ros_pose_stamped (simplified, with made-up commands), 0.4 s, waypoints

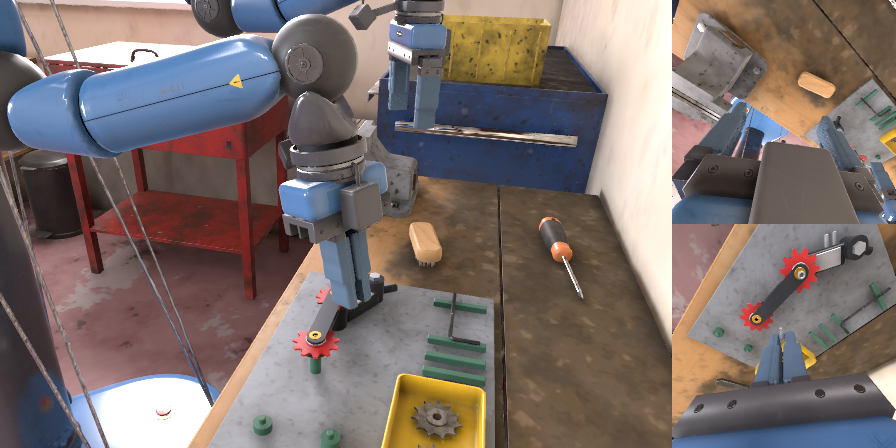R 494 -288 904, 17 -11 -98, 74 68 6, 8. L 575 47 1002, 0 0 -100, 29 -96 0, 94. Base. Camera 491 -740 1202, -3 89 -45, 100 4 2
right_pose: {position: {x: 0.4941, y: -0.2876, z: 0.9036}, orientation: {x: 0.402, y: 0.910, z: -0.014, w: 0.100}}
right_gripper: {position: 0.0075}
left_pose: {position: {x: 0.5749, y: 0.0467, z: 1.0021}, orientation: {x: -0.990, y: -0.144, z: 0.000, w: 0.000}}
left_gripper: {position: 0.0940}
base: {forward: 0.0000, left: 0.0000, turn_left: 0.000}

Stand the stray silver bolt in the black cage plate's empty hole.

right_pose: {position: {x: 0.4741, y: -0.2923, z: 0.9017}, orientation: {x: 0.259, y: 0.932, z: -0.065, w: 0.246}}
right_gripper: {position: 0.0071}
left_pose: {position: {x: 0.5747, y: 0.0463, z: 1.0024}, orientation: {x: -0.990, y: -0.144, z: 0.000, w: 0.000}}
base: {forward: 0.0003, left: -0.0001, turn_left: 0.000}
